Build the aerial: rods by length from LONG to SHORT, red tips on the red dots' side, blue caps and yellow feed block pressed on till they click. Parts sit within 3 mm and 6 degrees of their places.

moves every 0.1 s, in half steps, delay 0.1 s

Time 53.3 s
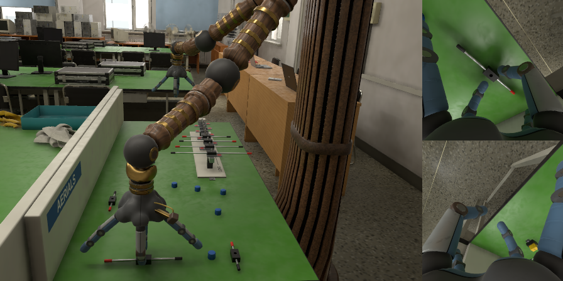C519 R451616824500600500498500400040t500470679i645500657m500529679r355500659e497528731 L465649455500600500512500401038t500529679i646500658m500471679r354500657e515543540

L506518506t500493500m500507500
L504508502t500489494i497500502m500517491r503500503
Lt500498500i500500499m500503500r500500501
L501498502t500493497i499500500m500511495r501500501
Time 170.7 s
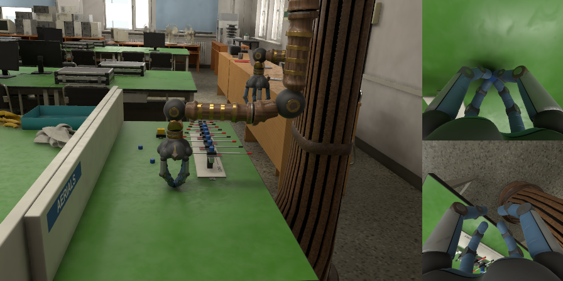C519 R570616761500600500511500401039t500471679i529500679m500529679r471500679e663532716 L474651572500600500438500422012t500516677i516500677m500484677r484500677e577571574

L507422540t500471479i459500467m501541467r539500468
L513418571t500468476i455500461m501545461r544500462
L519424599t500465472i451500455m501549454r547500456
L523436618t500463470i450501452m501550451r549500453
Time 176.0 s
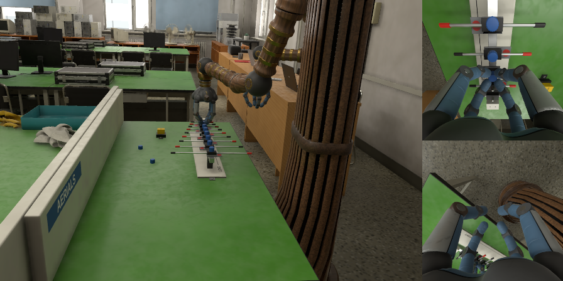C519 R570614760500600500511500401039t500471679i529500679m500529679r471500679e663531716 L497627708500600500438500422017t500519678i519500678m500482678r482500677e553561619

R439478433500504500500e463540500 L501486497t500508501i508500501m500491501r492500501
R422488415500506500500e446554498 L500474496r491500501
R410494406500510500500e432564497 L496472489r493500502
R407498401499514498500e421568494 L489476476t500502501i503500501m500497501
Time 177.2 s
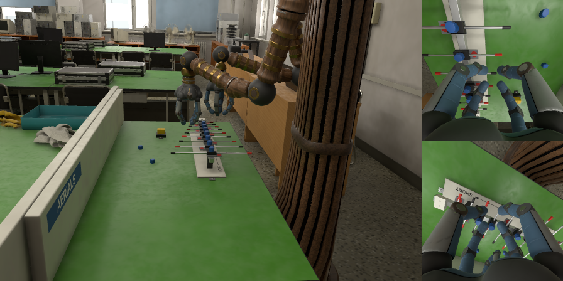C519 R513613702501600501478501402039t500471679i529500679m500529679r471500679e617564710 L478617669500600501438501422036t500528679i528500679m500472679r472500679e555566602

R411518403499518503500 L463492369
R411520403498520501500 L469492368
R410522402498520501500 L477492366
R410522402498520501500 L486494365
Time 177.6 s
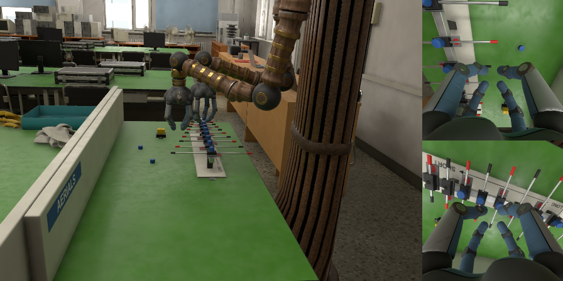C519 R493618681501600501464501407039t500471679i529500679m500529679r471500679e594570704 L470616640500600501437501422036t500528679i528500679m500472679r472500679e559569593

R411524403499520503500 L495494365
R412526405498520504500 L504494365
R413530407497518502500 L516494367
R413534407498518501500 L527494370
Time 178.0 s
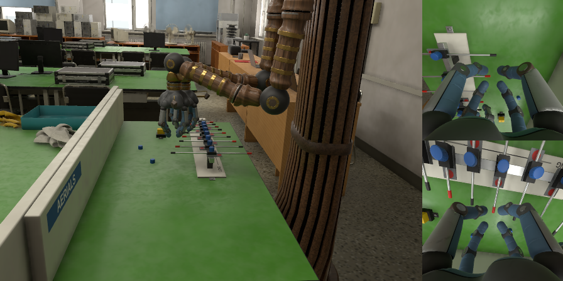C519 R473624660501600501450501413039t500471679i529500679m500529679r471500679e571570697 L469614610500600501438501422036t500528679i528500679m500472679r472500679e565570584

R413538407499518503500 L540494372
R415542410498514504500 L551496375
R424548419497510502500 L564496381e560498459
R435552429497506502500 L572496388
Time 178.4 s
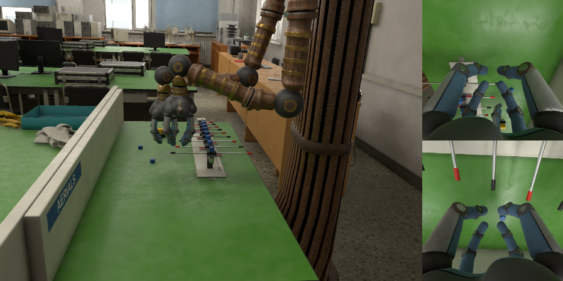C519 R453633640501600501440502420039t500471679i529500679m500529679r471500679e548566688 L478613582500600501438501422036t500528679i528500679m500472679r472500679e577571577

R453554449498504504500 L582496394
R472552470 L591496400
R490540490 L600498409
R500526500 L604498416
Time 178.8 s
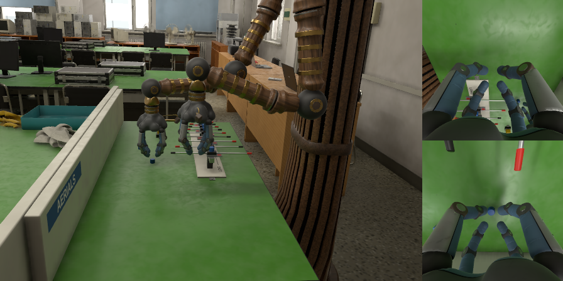C519 R443644630501600502438502422039t500471679i529500679m500529679r471500679e534559680 L496613559500600501438500422036t500528679i528500679m500472679r472500679e595569568

R505514504497500502500 L610498422
L613500427
L617502431
L619502437
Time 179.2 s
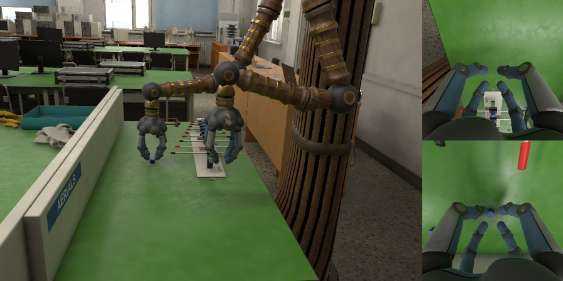C519 R443647630500600500438500422039t500471679i529500679m500529679r471500679e533559680 L517613544500600500438500422036t500528679i528500679m500472679r472500679e618561562

L622502443
L622502447e599438513
L616502453e590438520
L606504460e577442523
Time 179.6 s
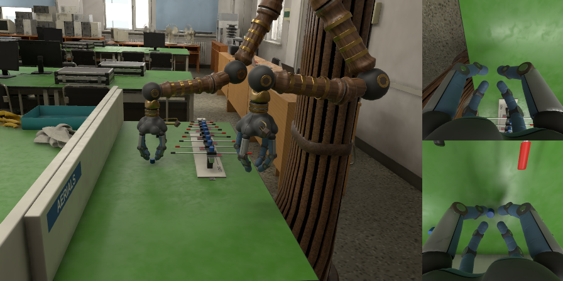C519 R443647630500600500438500422039t500471679i529500679m500529679r471500679e533559680 L546614529500600500438500422036t500528679i528500679m500472679r472500679e642548562

R501500502 L589506470
L571508478
L547508485
L528508493
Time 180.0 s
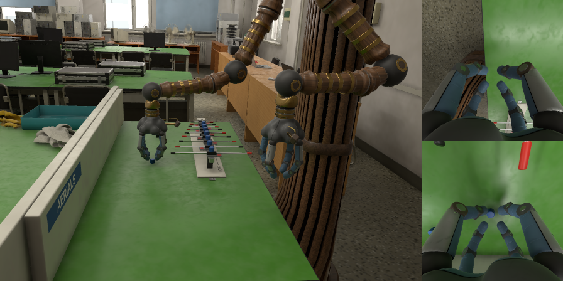C519 R443647630500600500438500422039t500471679i529500679m500529679r471500679e533559680 L562615523500600500438500422036t500528679i528500679m500472679r472500679e656537567

hold
hold
L501498502
hold
hold
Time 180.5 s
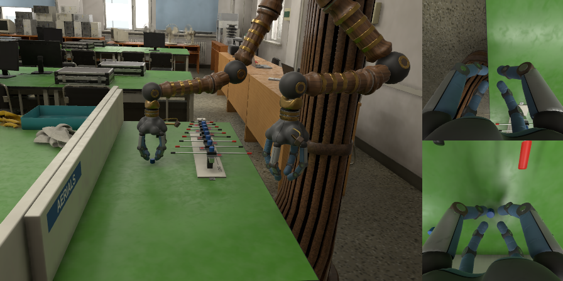C519 R443647630500600500438500422039t500471679i529500679m500529679r471500679e533559680 L566616521500600500438500422036t500528679i528500679m500472679r472500679e659535567

hold
L502500503
R502496503 L503500505
L503498505
L502498503
hold
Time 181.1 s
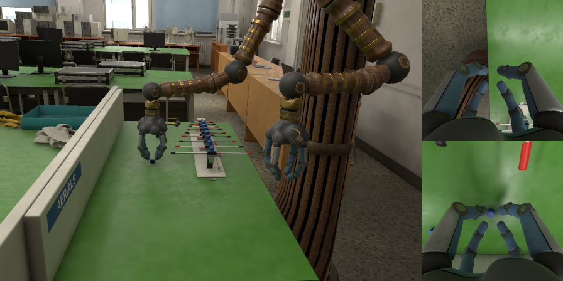C519 R443647631500600500438500422039t500471679i529500679m500529679r471500679e533559680 L566616522500600500438500422036t500528679i528500679m500472679r472500679e659534568

hold
R501514506t500505500i496500500m500495500r505500500
R500530509t500511500i490500500m500489500r511500500
R502524508t500512500i488500500m500488500r512500500
R502510503t500505497i492500496m500492496r508500496
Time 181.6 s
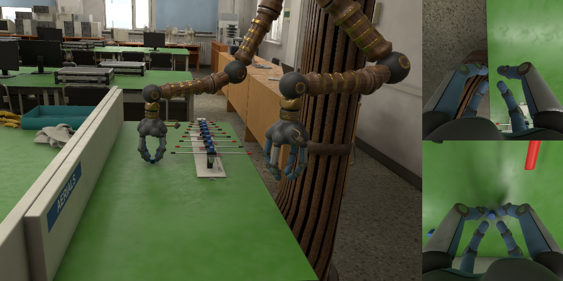C519 R443649631500600500438500422034t500474679i527500679m500527679r473500679e533559680 L566616522500600500438500422036t500528679i528500679m500472679r472500679e659534567

Rt500518489i473500484m500473483r527500483
Rt500530480i460500469m500458468r541500468
R501498502t500538471i451500455m500449454r550500454
R501496502t500536473i453500458m500451456r549500457
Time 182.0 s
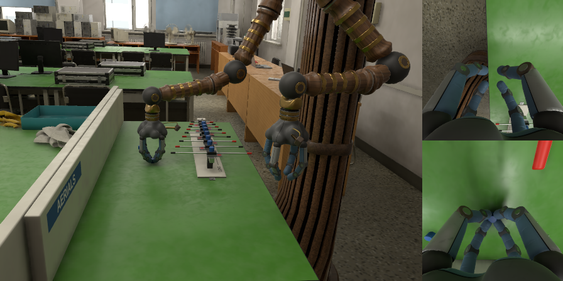C519 R443652632500600500438500422014t500483677i517500676m500517677r483500677e533559680 L566616522500600500438500422036t500528679i528500679m500472679r472500679e659534567

R501486502t500531478i458500467m499456464r543500465
R504474507t500527481i463500472m499460469r539500470
R517456525m498460469
R529444548t500529480i459501468m498458466r541498468
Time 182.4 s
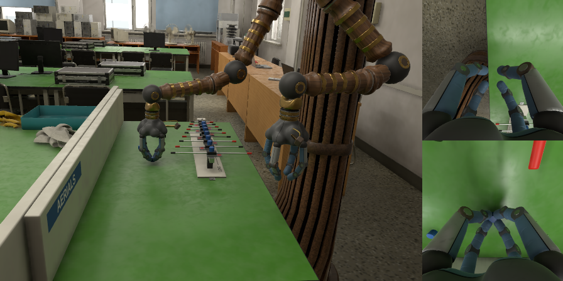C519 R443650632500600500438500422013t500484677i516500677m501516677r484501677e534559681 L566616522500600500438500422036t500528679i528500679m500472679r472500679e659534567

R543438572
R556440590t500532475i455501461m497453459r545498461
R562444601t500536471i451501454m497450453r549498454
R562450605t500537469i450501451m497448450r550498451
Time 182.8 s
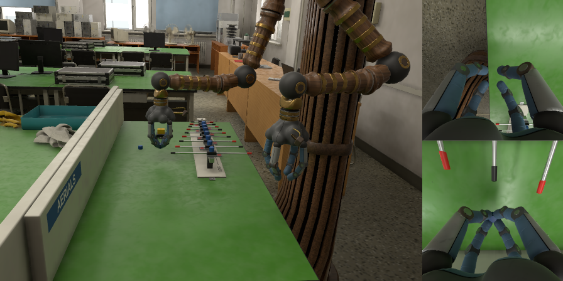C519 R450638643499600500438499422013t500484677i517499677m501516677r484501677e548566689 L566616522500600500438500422036t500528679i528500679m500472679r472500679e659534567

R563454607i450501452
R566458608
R567462609
R565466610
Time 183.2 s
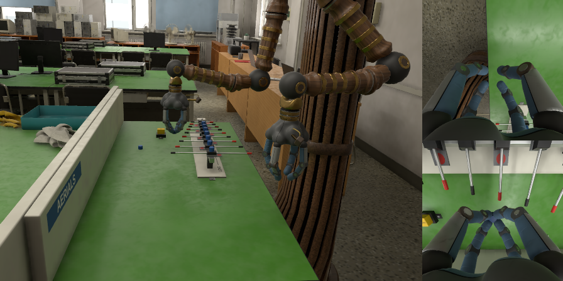C519 R466626668499600499438499422012t500485677i516499677m501516677r485501677e565570697 L566616522500600500438500422036t500528679i528500679m500472679r472500679e659535567

R565468610
R567472609
R568476611
R565482610
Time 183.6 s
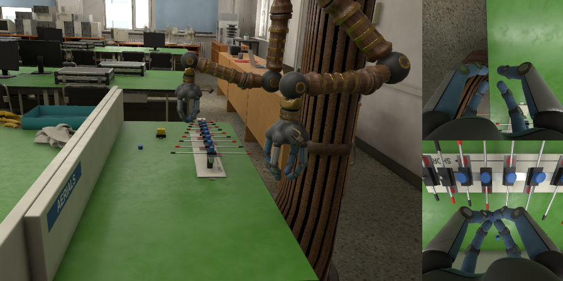C519 R478619689499600499438499422012t500485677i516499677m501516677r485501677e581571701 L566616522500600500438500422036t500528679i528500679m500472679r472500679e659535567

R560490602
R552500588
R539516565
R526526545
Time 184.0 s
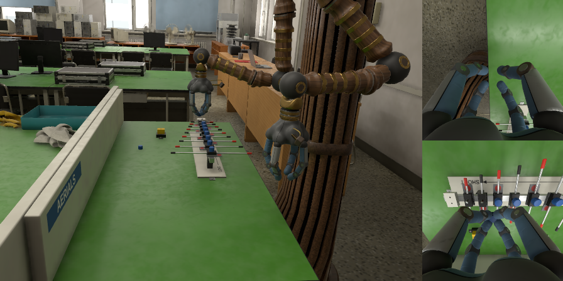C519 R493616713499600499438499422012t500485677i516499677m501516677r485501677e593570702 L566616522500600500438500422036t500528679i528500679m500472679r472500679e659535567

R514526524t501535472i452502455m496450454r548497455
R504518507t501531477i457502463m496455462r543496463
R500510500t501527481i462502470m496460469r538496470
R500506500
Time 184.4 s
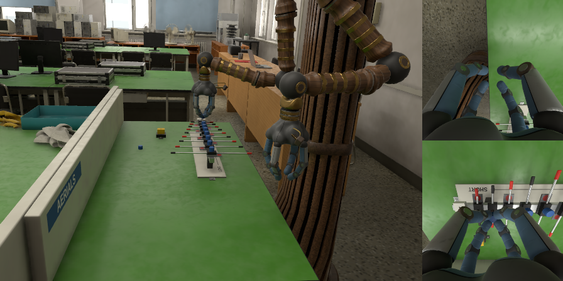C519 R496621719500600500438500422012t500484677i516500677m501516677r484501677e597570703 L566616522500600500438500422036t500528679i528500679m500472679r472500679e659535567

Rt501527481
hold
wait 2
R500500500
R499502498
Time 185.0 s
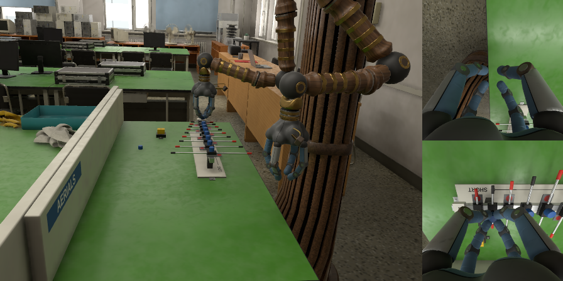C519 R496622719500600500438500422013t500484677i516500677m501516677r484500677e597570703 L566616522500600500438500422036t500528679i528500679m500472679r472500679e659535567

hold
hold
hold
R501504502
R501510502
